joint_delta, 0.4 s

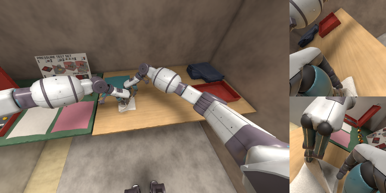R joints 68 23 -60 77 89 -68 -51, 704 51 76, -9 10 -99, 0 100 10, 23, tips 21 28 153, 22 88 155, 9 54 93. L joints 89 50 -98 108 88 -36 -31, 611 82 93, 10 -2 -99, -15 99 -4, 0, tips 22 -44 154, 25 -65 155, 9 -56 78. Torso joints 528. Base. Camera 154 -9 699, 64 -7 -77, -12 -99 0

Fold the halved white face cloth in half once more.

R504496501493501497499501t500500500i500500500m500500500 L514514497504524494482500t501482494i502517494m500500500 B500500500
